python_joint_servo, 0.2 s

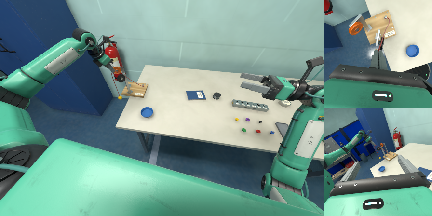R joints 27 26 7 117 -79 79 -17, 539 -201 400, 27 96 -7, 92 -28 -26, 110. L joints 66 68 -54 96 -101 84 -3, 635 473 276, 34 -8 -94, -43 -90 -8, 1. Torso joints 675. Camera 128 20 659, 60 16 -78, 25 -97 0
right.servo_j([0.475, 0.457, 0.131, 2.045, -1.379, 1.376, -0.305])
right.gripper.move(0.110)
left.servo_j([1.158, 1.192, -0.937, 1.673, -1.765, 1.474, -0.050])
left.gripper.move(0.001)
torso.move(0.675)

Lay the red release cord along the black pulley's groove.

left.servo_j([1.121, 1.227, -0.932, 1.706, -1.755, 1.419, -0.045])
left.gripper.move(0.000)
